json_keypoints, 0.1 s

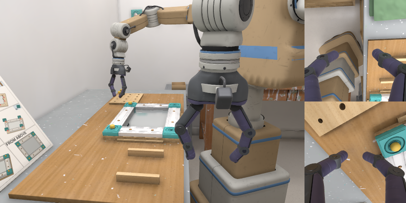R 443 -399 87, 12 10 -99, -60 80 1, 25, tips 0 -21 146, 0 21 146. L 356 348 170, 0 0 -100, 92 -40 0, 58, tips 0 38 146, 0 -37 146. Base. Camera 540 641 374, -24 -92 -30, -96 26 -3
{"right": {"points": [428.9, -410.7, 205.6, 456.8, -417.2, 86.9, 429.8, -381.0, 87.2], "thumb": [0.0, -21.2, 146.2], "index": [0.0, 20.5, 146.3]}, "left": {"points": [355.4, 348.6, 289.8, 391.5, 332.7, 169.9, 319.9, 363.7, 169.6], "thumb": [0.0, 37.7, 145.9], "index": [0.0, -36.9, 146.5]}, "base": [0.0, 0.0, 0.000]}

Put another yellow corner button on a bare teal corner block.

{"right": {"points": [420.0, -463.1, 205.0, 447.8, -470.3, 86.3, 420.8, -434.0, 86.4], "thumb": [0.0, -21.3, 146.3], "index": [0.0, 20.5, 146.5]}, "left": {"points": [355.4, 348.2, 289.8, 391.4, 332.4, 169.9, 319.9, 363.4, 169.7], "thumb": [0.0, 37.0, 145.9], "index": [0.0, -36.6, 146.4]}}
